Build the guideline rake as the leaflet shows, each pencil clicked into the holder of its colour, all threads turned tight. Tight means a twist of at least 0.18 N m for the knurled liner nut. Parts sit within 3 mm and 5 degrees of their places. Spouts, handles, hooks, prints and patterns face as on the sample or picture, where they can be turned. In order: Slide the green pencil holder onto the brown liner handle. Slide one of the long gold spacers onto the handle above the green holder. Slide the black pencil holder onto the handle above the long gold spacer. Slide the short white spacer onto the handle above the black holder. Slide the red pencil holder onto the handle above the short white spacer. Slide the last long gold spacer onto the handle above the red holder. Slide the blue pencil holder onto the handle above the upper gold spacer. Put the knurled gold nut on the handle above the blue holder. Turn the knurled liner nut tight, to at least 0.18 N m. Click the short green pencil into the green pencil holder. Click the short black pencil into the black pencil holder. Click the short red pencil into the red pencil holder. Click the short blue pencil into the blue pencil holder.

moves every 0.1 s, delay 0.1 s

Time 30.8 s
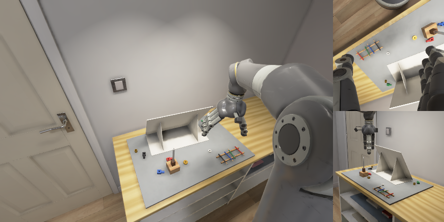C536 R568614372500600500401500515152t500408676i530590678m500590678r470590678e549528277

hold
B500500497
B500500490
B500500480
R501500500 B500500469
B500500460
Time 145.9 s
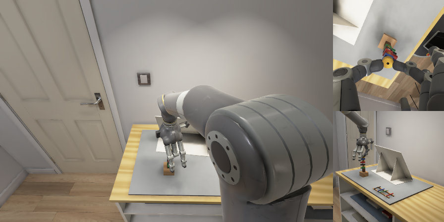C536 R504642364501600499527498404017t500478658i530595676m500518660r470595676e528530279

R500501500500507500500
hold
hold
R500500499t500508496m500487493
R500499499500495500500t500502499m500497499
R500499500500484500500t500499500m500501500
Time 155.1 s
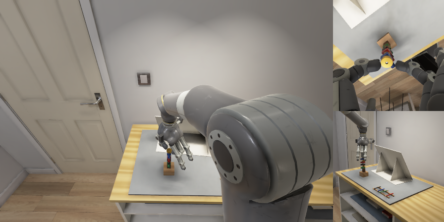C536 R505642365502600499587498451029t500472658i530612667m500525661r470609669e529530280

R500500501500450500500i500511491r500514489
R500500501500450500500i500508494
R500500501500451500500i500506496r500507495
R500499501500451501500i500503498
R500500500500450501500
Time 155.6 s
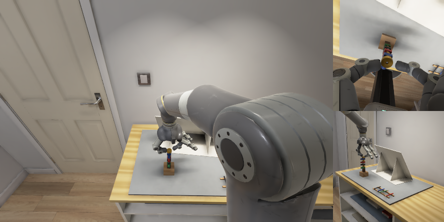C536 R505642365501600501590498543028t500473658i530625657m500524660r470625657e532530280

R500500500500450500500
R499500501500451499500i500501499
R499500501500452500500
R499500500500453500500
R500500500500453500500
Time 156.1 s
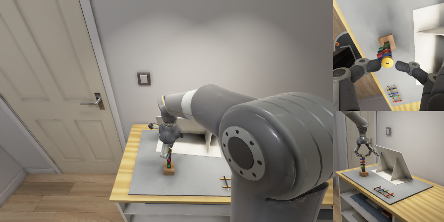C536 R504642365500600502519498598028t500473658i530623658m500524660r470625657e534530280

R499500500500453500500
R499500500499453500500
R500500499500452500500
R500500499500452500500
R500500499500453500500
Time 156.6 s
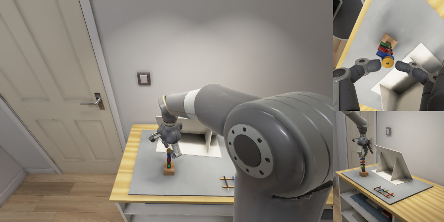C536 R504642365499600501434498575028t500473658i530623658m500524660r470625657e536530281

R499500500500453500500
R499500500500453500500
R500500499500453500500
R501500499500453500500
R500500499500452500500
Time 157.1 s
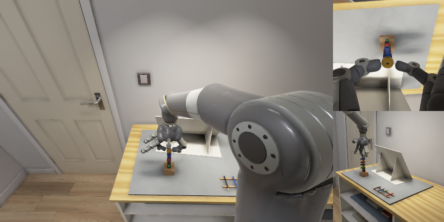C536 R504642365498600500400498494028t500473658i530623658m500524660r470625657e537530282

R500500499500452500500
R501500499500451500500
R501500499500450500500
R501500500500450500500e499501501
R501500500500456500500
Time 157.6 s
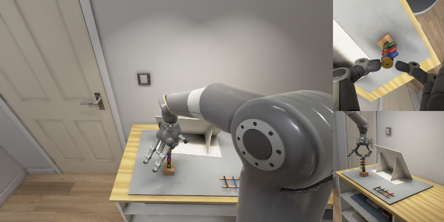C536 R504642364499600498447498415028t500473658i530623658m500524660r470625657e538530283

R500499499500465500500
R500499500500477500500
hold
R500500500
hold
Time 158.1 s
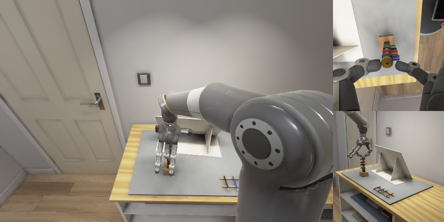C536 R504642364499600498481498402028t500473658i530623658m500524660r470625657e539530283

hold
R500501500t500505500m500495500
R500502500500504500500
R500501500500515500500t500505500m500495500
R500500500500527500500t500498500m500495500
R499500500500538500500t500498500m500499500
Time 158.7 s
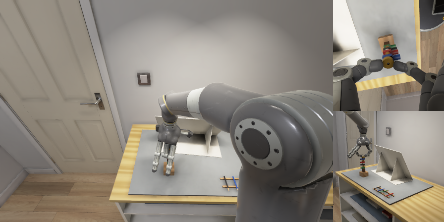C536 R504642364499600498459498409019t500477658i530623658m500519660r470625657e538530283

R499500500500546500500t500502498i500500499m500496498r500499501
R500500501500549499500i500499501r500497502
R500500501500549499500i500498501m500496498r500497503
R500500501500549500500t500504499m500495498r500497503
R500500501500549500500i500499501m500494498r500494504
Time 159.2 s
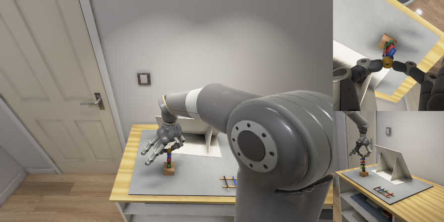C536 R504642365499600499403499477018t500476658i530620661m500518659r470622659e537530282

R500500501500549500500t500505498i500495504r500497502
R500501500500549500500t500505498i500493505m500492497r500499501
R501501500500549500500t500506497i500496503m500491496r500503498
R501501500500549500500t500507497i500496503m500490496
R501501501500549500500
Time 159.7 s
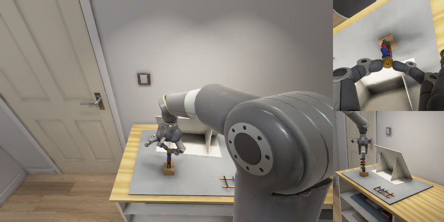C536 R504642365499600501424499565018t500477658i530615665m500518660r470617663e535530281

R501501500500549500500i500496503m500489495r500499500
R501501500500549500500
R501501500500549500500t500508496i500498501m500487494r500497502
R502501500500549500500t500509496i500498501m500486493r500493505
R502501500500549500500
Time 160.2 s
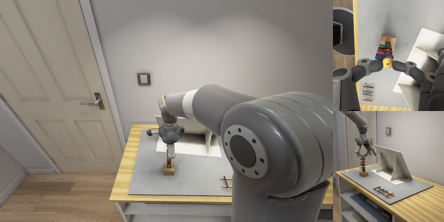C536 R504642365500600501507499600018t500477658i530610668m500518660r470614666e534530281

R501501499500549500500t500510495i500497502m500485492r500494504
R501501499500550500500
R502501499500550500500t500511495i500496502m500483491r500496502
R501501499500550500500
R500501500500549500500t500512494i500497502m500482490r500496502
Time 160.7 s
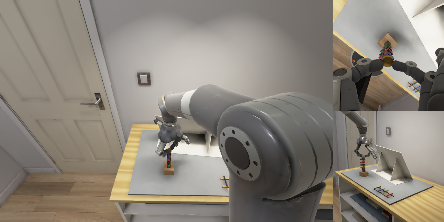C536 R505642365501600501585499553017t500477658i530605671m500518660r470606670e532530280

R500501500500549499500
R501501500500550499500t500513493i500497502m500481489r500497502
R501502500500550500500
R501502500500542500500i500497501m500479488r500497502
R501501501500533500500t500514492i500497501m500478487r500496502
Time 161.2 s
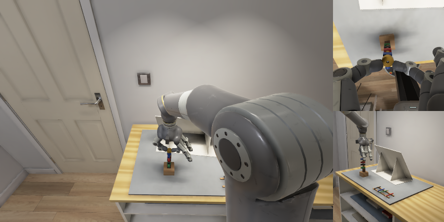C536 R505642364501600499595499468017t500477658i530602673m500518660r470602673e530530280

R501501501500520499500i500497501
hold
R502501501500502500500t500515492i500497501m500477486r500497501
hold
Rt500516491i500497502m500475485r500497501
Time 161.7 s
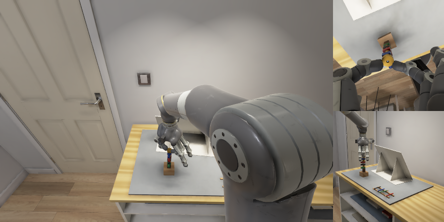C536 R505642364501600499588498452017t500477658i530597675m500518660r470596675e530530280

Ri500499501m500475484
Rt500517490
R502501501500505500500m500474483
R502501501500510500500t500518490m500473483
R502501501500512500500
R502501501500512499500t500519489i500499500m500472481
R502502501500512499500
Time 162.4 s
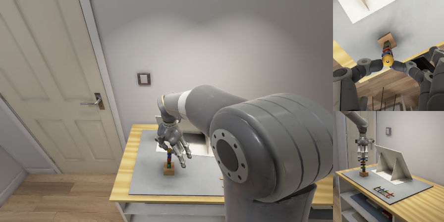C536 R505642364501600499581499441017t500477658i530596675m500518660r470596675e530530280

R502502501500512500500i500499501r500499501
R502502501500511500500
R503502501500509500500e495501500
R503501501500507499500
hold
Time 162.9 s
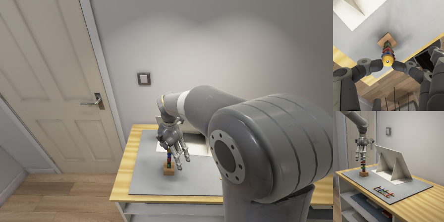C536 R504642364501600499570499428017t500477658i530595676m500518660r470595676e529530280

hold
hold
Rt500515492m500476487
Rt500512497i500503498m500479491r500503499
Rt500491515i500512493m500502512r500512493
Rt500461522i500521487m500543522r500522487
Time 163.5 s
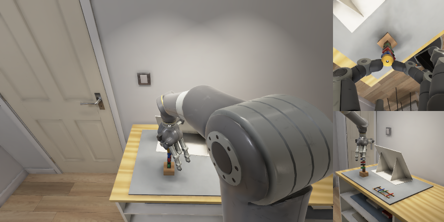C536 R505641365501600500568499427016t500476662i530599674m500516663r470599674e529530279

R502505500499501500500t500436516i500521487m500566518r500523485
Ri500515489m500560505r500518487
R499499500t500464496i500511491
Rt500483496m500516496
Rt500492497m500509498r500502498
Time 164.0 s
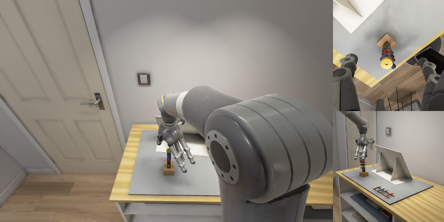C536 R505643364501600499568498427151t500411677i530623658m500586679r470624658e528530280

Rt500499499m500500499
R500496499t500509499m500489499
R500491500t500510499
R500484500t500510499m500490499
R501480500t500508499m500489500
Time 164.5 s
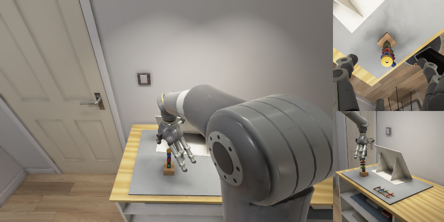C536 R505639364501600499568498427134t500419676i530624657m500577678r470625657e529530278

R504483499500499500500t500508500m500488500
R508489499500498500500t500507500m500488500
R515495498500497500500t500507500m500488500
R522501496500496500500t500507500m500488500
R526506495500495500500t500508499m500488500
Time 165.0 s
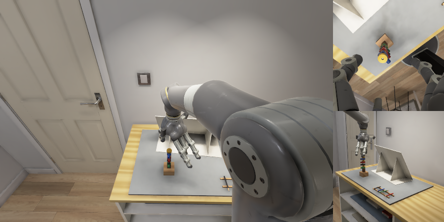C536 R511634363501600499571498430105t500430676i530624657m500559678r470625657e533528275

R527508495500495500500t500508499m500488500
R527509495500495500500t500509500m500488500
R528510495500495500500t500509500m500488500
R528511495500496500500t500510500m500488500
R528511495500496500500t500510500m500488500
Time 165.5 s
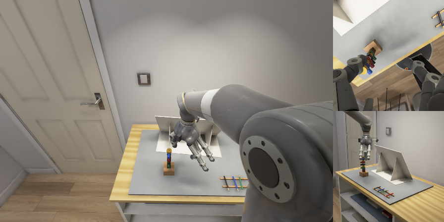C536 R526639361501600499577499437075t500442676i530624657m500541678r470625657e537527273

R527511495500495500500t500510500m500488500
R527511495500495500500t500512500m500488500
R527511495500495500500t500512500m500488500
R527511495500495500500t500512500m500488500
R527512495500495499500t500512500m500495500
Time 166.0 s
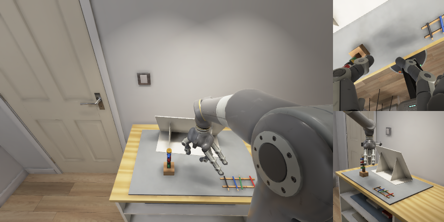C536 R541645358500600500583500445042t500458676i530624657m500523678r470625657e540527272

R527512495500496499500t500512500m500495500
R527511495500495500500t500512500m500497500
R527511495500495500500t500512500
R527511496500495500500t500512500
R527511496500495500500t500505498i500499502m500491497r500498502
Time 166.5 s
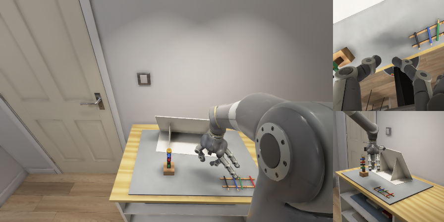C536 R556652355500600499588500453020t500475676i530624657m500518678r470625657e541528275

R527511495500496500500t500502500i500501500m500499500r500500501
R527511495501496500500t500503499i500500501m500496499
R527511495501495499500t500511497i500495504m500488495r500497503
R527511495500495499500t500503501i500499500m500503501r500500499
R527511495500495500500
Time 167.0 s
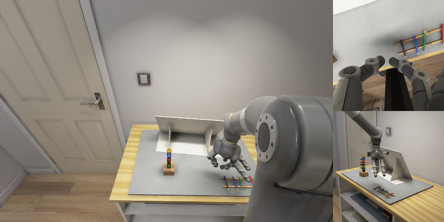C536 R571658353500600500592500461002t500483674i530621660m500508675r470622659e543529279

R527512495500495500500i500503497
R527512495500495500500r500502499
R527511495500495500500
R527511495500496500500
R527512495500496500500
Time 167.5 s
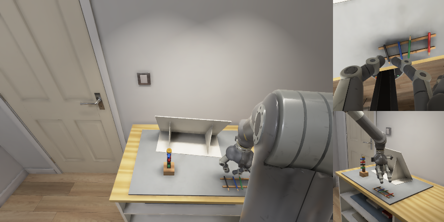C536 R586665350499600500595500470013t500480676i530624657m500517678r470625657e547531287

R526513496501495499500
R525514496501495499500
R522515495500496500500
R519515496500496500500
R513513498500497500500
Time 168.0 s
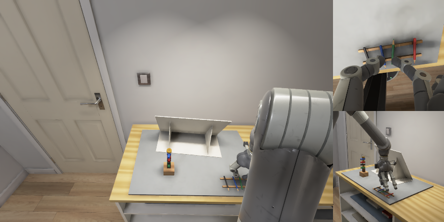C536 R599673348499600500598501479013t500480676i530624657m500517678r470624658e552535294

R507510499500498500500
R502507499
hold
hold
hold
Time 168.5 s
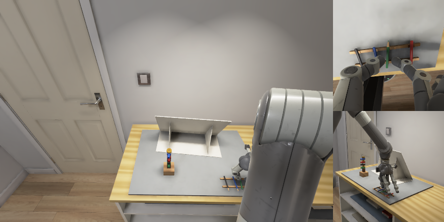C536 R601676347499600500598501481013t500480676i530624657m500517678r470624658e554536297

R500505501500500499500
R500509502
R499513501
R500513500
R500511500
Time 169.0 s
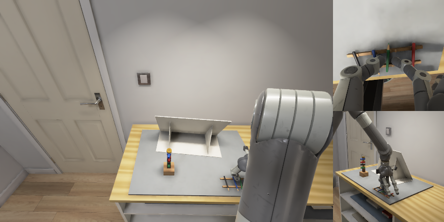C536 R601681348500600500598500481013t500480676i530624657m500517678r470624658e555538300

R500508500
hold
Rt500499500
hold
Rt500498500
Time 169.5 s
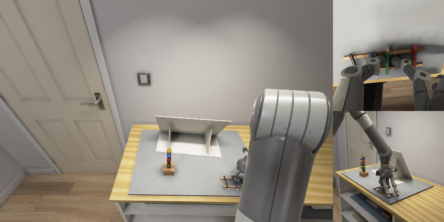C536 R601682348500600500598500481012t500482675i530624657m500517678r470624658e555539302

R499501500t500503500m500496500
R499502500t500504500m500495500
hold
R498503500t500504500m500494499
Rt500504500m500494499
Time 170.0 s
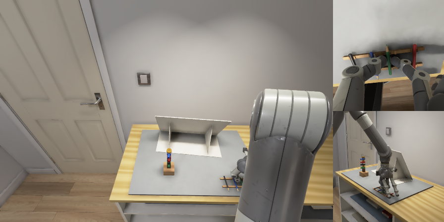C536 R601682348501600500598499481007t500485676i530624657m500515679r470624658e555539302

Rt500504500
R499502500t500499500m500498499
R499500500t500503499i500499501m500492497r500499500
R499496500t500507497i500496503m500486494r500495504
R499490499t500510496i500493506m500484493r500492507
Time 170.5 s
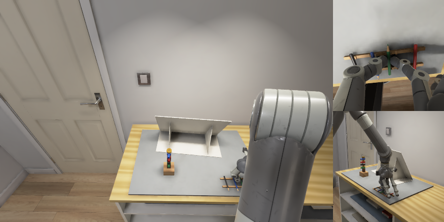C536 R600682348500600500598500481003t500486676i530623658m500512678r470620661e555538301

R500486499i500492506r500493506
R500486500i500492506r500494504
R501487501i500492506r500495504
Ri500492505r500497502
R500498500500500500500i500492505
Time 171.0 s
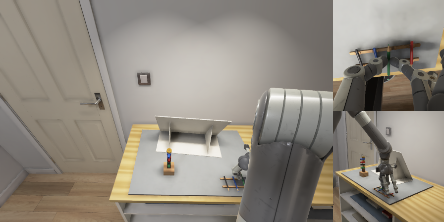C536 R601675348500600500598500481001t500487675i530611667m500512677r470609670e553536297

Rt500510496i500492505
Ri500494504r500498501
R499499499500499500500i500494504
R497496500500492500500i500493504r500497502
R493492500500485500500i500493504r500496502
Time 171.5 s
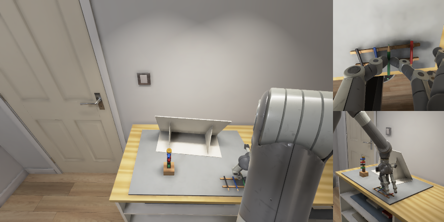C536 R600675348500600500599500486001t500487675i530601673m500512678r470606671e553535296

R488490499500477500500
R483491498500471500500
R479491499500468500500i500498501r500497501
R477492498500466501500r500496502
R476493498500465501500
